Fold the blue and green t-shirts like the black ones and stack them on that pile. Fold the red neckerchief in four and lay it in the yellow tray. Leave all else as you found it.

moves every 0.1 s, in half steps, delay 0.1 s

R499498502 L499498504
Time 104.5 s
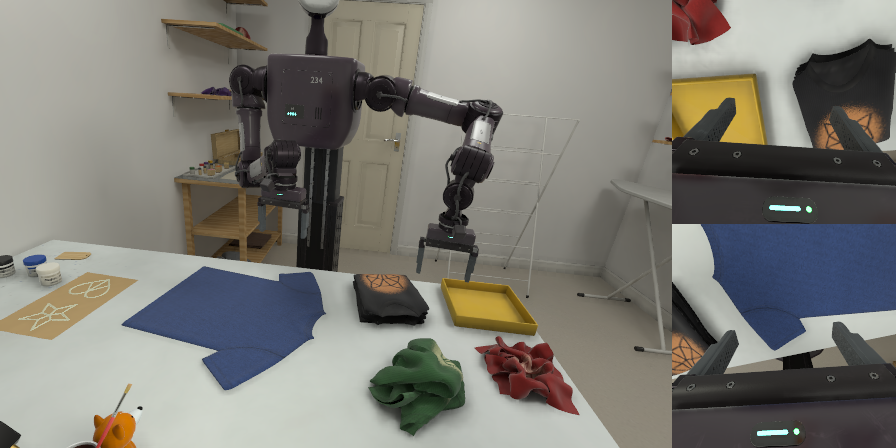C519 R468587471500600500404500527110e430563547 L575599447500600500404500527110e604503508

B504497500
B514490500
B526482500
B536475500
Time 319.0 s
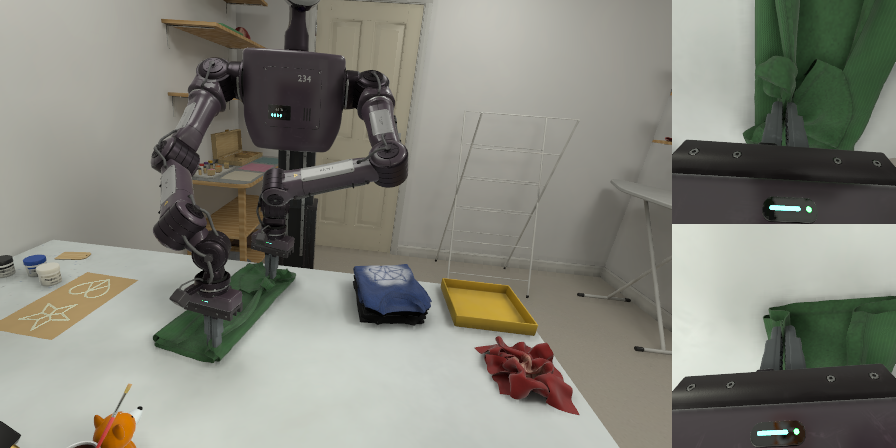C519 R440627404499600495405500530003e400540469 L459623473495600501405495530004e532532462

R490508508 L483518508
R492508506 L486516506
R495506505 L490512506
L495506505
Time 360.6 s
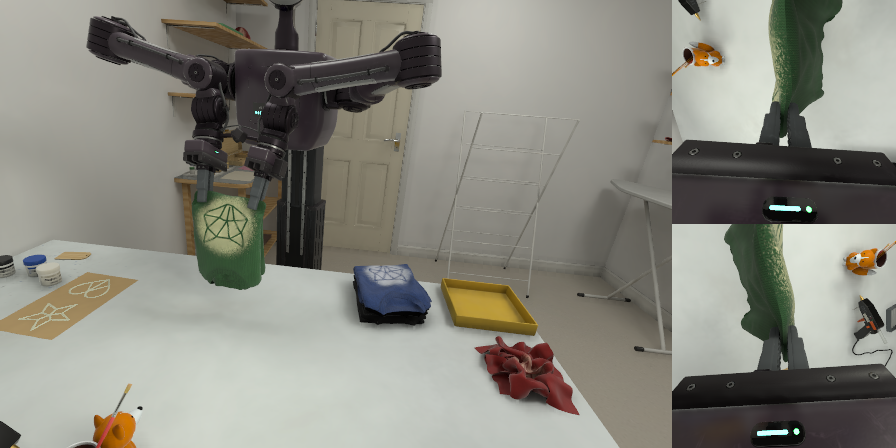C519 R426558441503591459478461411007e358473491 L456559436479591465523539589008e539475443

R505490468496494499500 L506488469496492501500
R504490470496494501500 L506488471496494501500
R505492474496494501500 L505490474496494499500
R504494478496496499500 L504492478498494499500
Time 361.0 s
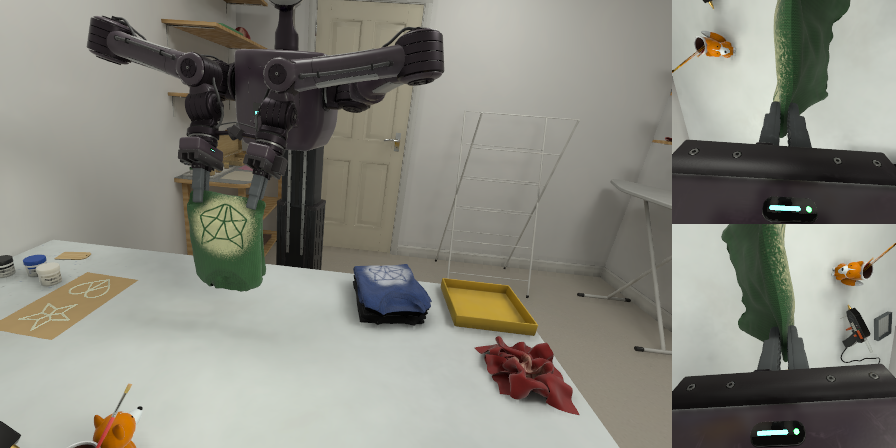C519 R427556432505590457483458411007e359473490 L457556427481590461518542589008e540474444

R499496487498498499500
L501498498
hold
hold
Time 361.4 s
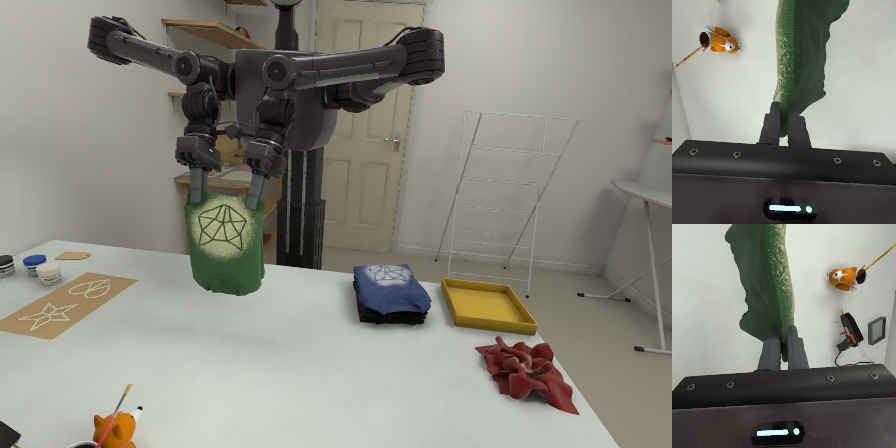C519 R427555430506590457484458411007e359473490 L458555425482590461516542589008e540474444

hold
R499498502
L499498504
hold
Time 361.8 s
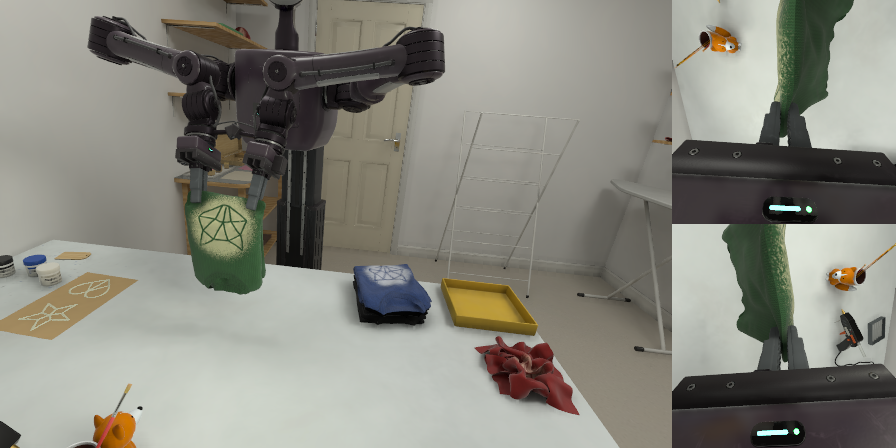C519 R427555430506590456484458411007e359473490 L458555425482590461516542589008e540474444

hold
hold
hold
hold
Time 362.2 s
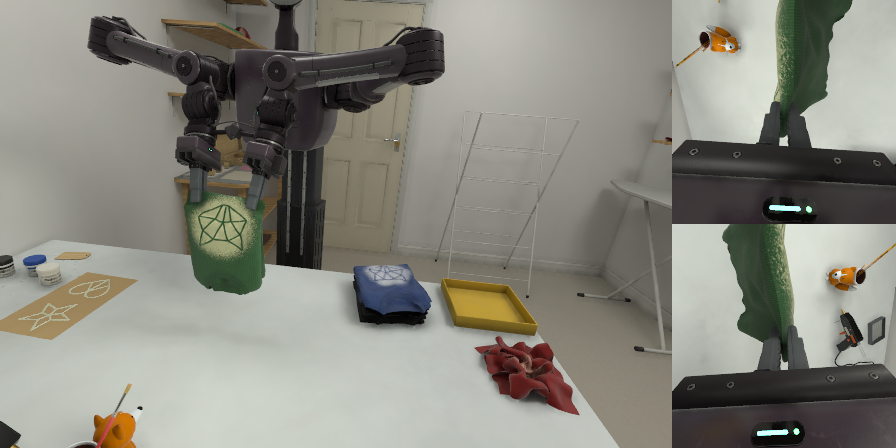C519 R427555430506590456484458411007e359473490 L458555425482590461516542589008e540474444

hold
hold
hold
hold
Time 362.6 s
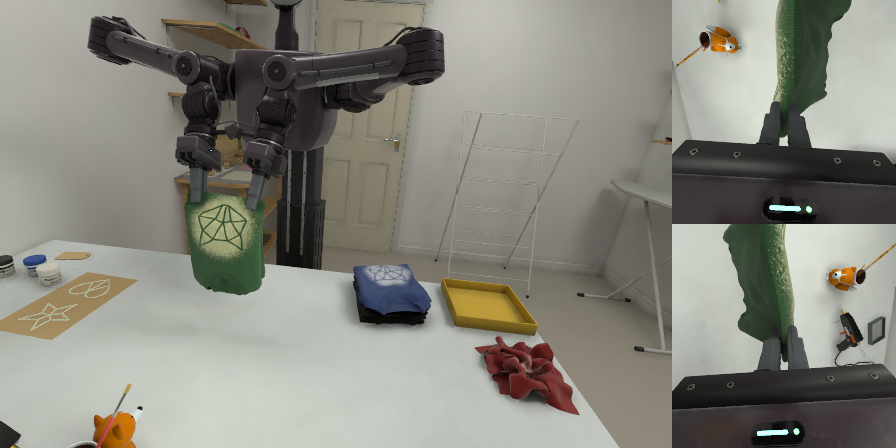C519 R427555430506590456484458411007e359473490 L458555425482590461516542589008e540474444

B499502501
B496510506
L501498502 B491520512
B487530518
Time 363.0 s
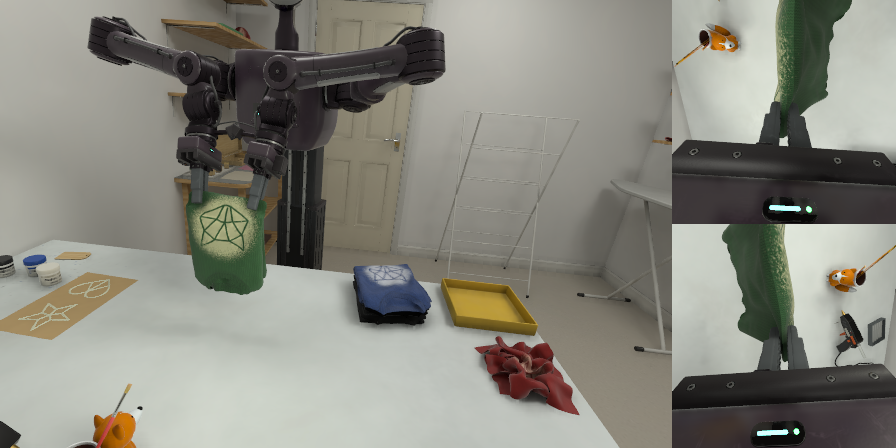C519 R430556430507590456485458411007e364473489 L460555425483590461515542590008e546474446

B483539524
B479546529
B476551532
B475554534
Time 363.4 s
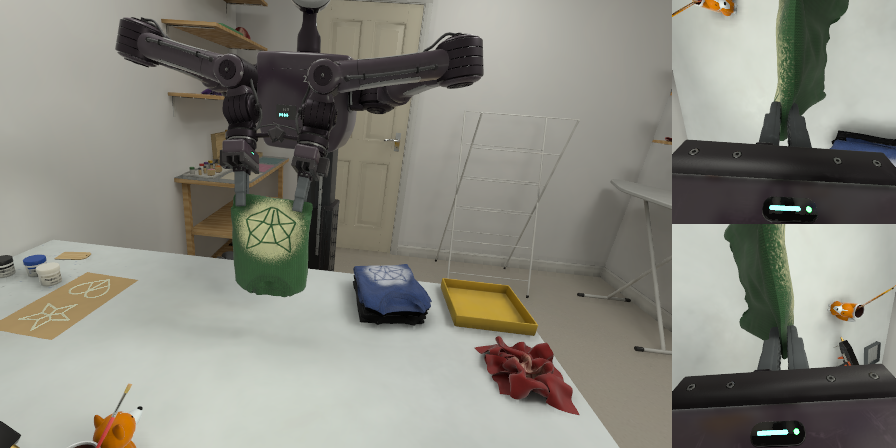C519 R461555430510590457492458410007e392473483 L491555427486590459508542590008e576474456

B474555535
B474555535
B475553533
B477549531
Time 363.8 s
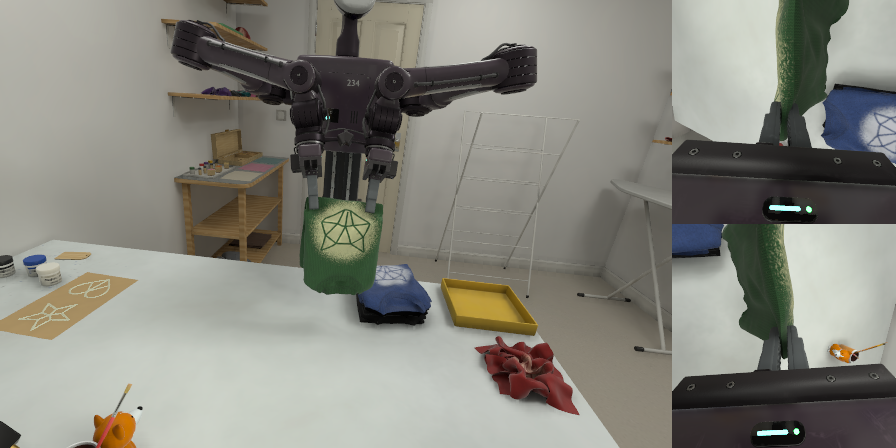C519 R495555433514590458501458409007e417473480 L526555434490590458499542591008e603474468

R497498503500498500500 B480543527
B484536522
R492500500 B488527517
B492518511
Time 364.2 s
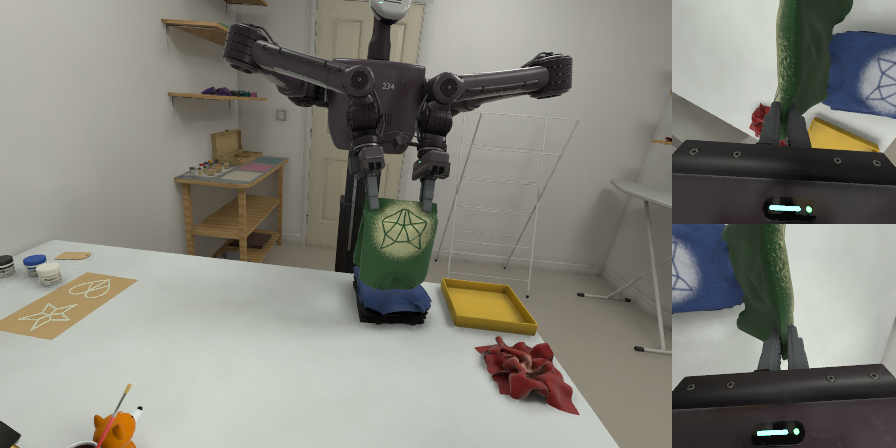C519 R530555440518590460510458410007e447473480 L560555444493590457491542590008e634473485

B497508505
hold
hold
hold
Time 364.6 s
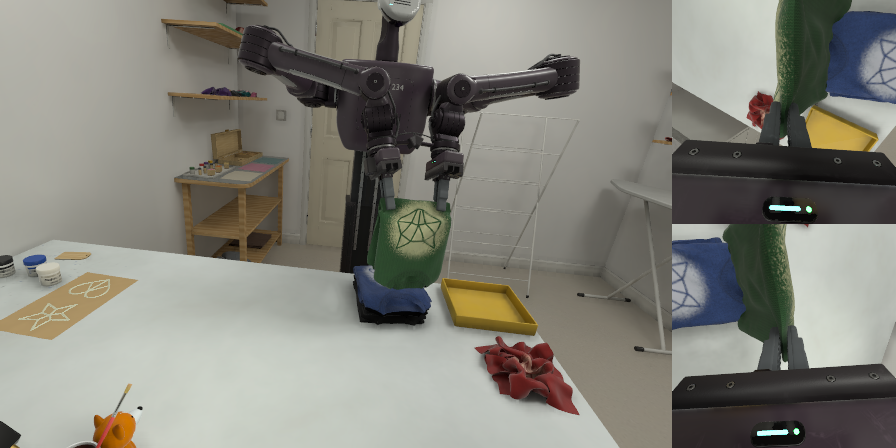C519 R534555441519590460511458410007e450473480 L564555445494590457490542590008e637474487

hold
hold
R501498504 L501498504
hold
